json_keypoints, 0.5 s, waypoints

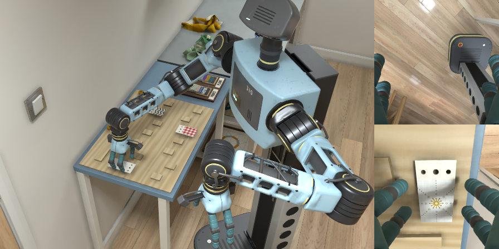R 493 -225 48, 0 0 -100, 67 74 0, 62, tips 18 -39 130, 19 39 131, -19 39 131, -19 -40 131. L 384 371 396, 0 0 -100, 0 -100 0, 112, tips 19 66 131, 19 -66 131, -19 -66 131, -19 66 131. Base. Camera 676 936 1288, -27 -69 -67, -94 35 2
{"right": {"points": [492.9, -224.6, 167.7, 465.4, -255.4, 47.8, 520.1, -194.5, 47.6], "thumb": [18.5, -39.1, 130.4], "index": [18.6, 39.1, 130.7], "middle": [-18.6, 39.0, 130.8], "ring": [-18.6, -39.5, 130.9]}, "left": {"points": [384.4, 370.7, 516.3, 384.1, 304.7, 396.4, 384.1, 436.4, 396.2], "thumb": [18.6, 66.1, 131.1], "index": [18.6, -66.1, 131.0], "middle": [-18.6, -66.1, 131.0], "ring": [-18.6, 66.1, 131.0]}, "base": [0.0, 0.0, 0.000]}

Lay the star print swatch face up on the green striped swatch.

{"right": {"points": [492.2, -226.4, 145.7, 467.4, -254.3, 25.8, 516.8, -199.3, 25.6], "thumb": [18.5, -37.3, 130.5], "index": [18.6, 37.3, 130.8], "middle": [-18.6, 36.7, 130.9], "ring": [-18.6, -37.2, 131.0]}, "left": {"points": [384.2, 370.3, 516.5, 383.9, 304.2, 396.6, 384.0, 435.9, 396.4]}, "base": [0.0, 0.1, 0.000]}
